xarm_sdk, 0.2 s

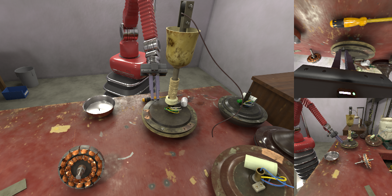R 493 483 79, 62 43 -66, -57 82 0, 15. Camera 1030 728 479, -73 -39 -57, -50 87 4
arm.set_servo_cartesian([492.8, 482.8, 79.0, -179.8, 48.6, -145.0])
arm.set_gripper_position(97)

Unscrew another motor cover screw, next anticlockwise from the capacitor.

arm.set_servo_cartesian([492.0, 482.9, 76.0, -179.2, 49.5, -142.9])
